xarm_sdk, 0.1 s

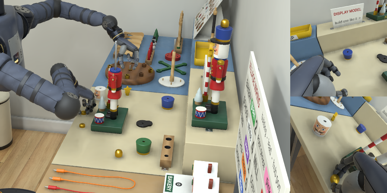R 367 86 15, 0 0 -100, 90 44 0, 17, tips 15 29 124, 24 61 126, 6 60 125, -10 40 59, -21 40 54. L 534 306 142, -1 -48 -88, -100 2 0, 20, tips 15 -22 124, 15 -72 126, 6 -43 74, -10 -40 66, -21 -39 59. Base. Camera 668 -1728 953, -2 90 -42, 100 5 5
right.set_servo_cartesian([367.4, 86.2, 15.0, -179.9, 0.2, 116.1])
right.set_gripper_position(150)
right.move_thumb(15.0, 28.5, 124.5)
right.move_index(23.8, 60.9, 125.7)
right.move_middle(6.4, 60.0, 125.4)
right.move_ring(-9.5, 40.4, 59.4)
right.move_little(-20.9, 40.0, 53.8)
left.set_servo_cartesian([534.3, 306.5, 142.4, -179.9, -28.6, -91.0])
left.set_gripper_position(181)
left.move_thumb(15.1, -22.1, 124.3)
left.move_index(15.1, -71.9, 125.6)
left.move_middle(5.9, -43.1, 73.7)
left.move_ring(-10.1, -40.4, 66.0)
left.move_little(-21.2, -39.2, 59.3)
base.move(0.0, 0.0, 0.0)

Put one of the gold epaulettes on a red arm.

right.set_servo_cartesian([367.5, 86.4, 23.7, -179.9, 0.2, 116.1])
right.set_gripper_position(17)
right.move_thumb(16.0, 37.8, 122.2)
right.move_index(22.8, 56.4, 124.5)
right.move_middle(6.3, 56.4, 124.2)
right.move_ring(-9.6, 40.9, 58.2)
right.move_little(-20.9, 40.4, 52.8)
left.set_servo_cartesian([534.5, 306.6, 142.3, -180.0, -28.6, -91.0])
left.set_gripper_position(178)
left.move_thumb(15.2, -22.0, 124.3)
left.move_index(14.9, -72.2, 125.6)
left.move_middle(5.8, -43.3, 74.1)
left.move_little(-20.9, -39.2, 59.5)
